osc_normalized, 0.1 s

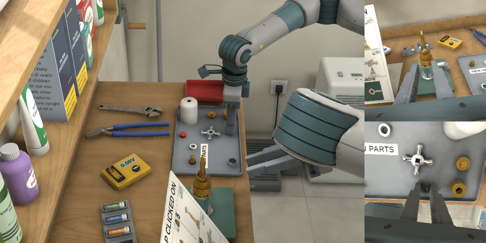R 645 -264 861, 0 0 -100, 5 -100 0, 19. L 566 43 1010, 90 14 -42, 16 -99 0, 26. Base. Camera 554 853 1775, 16 -76 -62, -98 -20 -1

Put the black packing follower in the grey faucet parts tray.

[0.000, 0.000, 0.000, 0.000, 0.000, 0.000, 1.00, 0.000, 0.000, 0.000, 0.000, 0.000, 0.000, 0.59, 0.000, 0.000, 0.000]
